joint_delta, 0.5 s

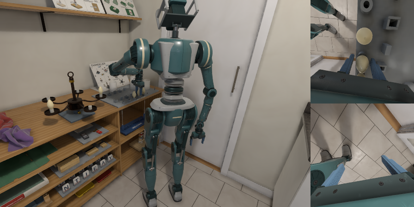R joints 1 26 -84 34 -155 9 60, 83 -329 482, 0 0 -100, 0 -100 0, 110. L joints 58 27 -81 80 -117 79 -10, 482 128 853, 0 -1 -100, 89 45 -1, 47. Torso joints 501. Base. Camera -997 446 1421, 87 -29 -41, -29 -95 5

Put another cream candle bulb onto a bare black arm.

L500500500501500501500476 B500500500
